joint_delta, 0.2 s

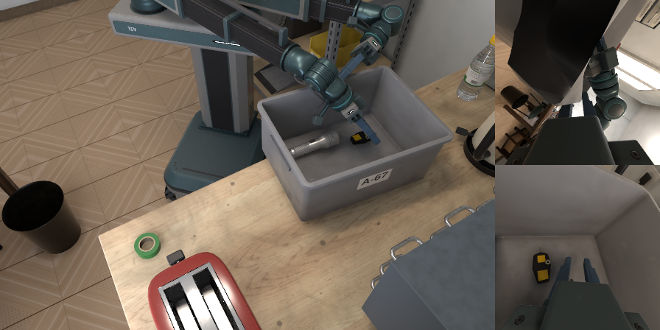R joints -60 186 186 23 -51 -64, 445 669 81, 5 70 -71, 89 30 35, 24. L joints 78 28 64 71 -107 30, 349 544 175, 83 -46 -32, 51 38 77, 17. Torso joints 663. Camera 1204 554 869, -58 -19 -79, -28 96 -3

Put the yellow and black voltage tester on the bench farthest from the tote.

R498506506508444520500 L500501501501496500483
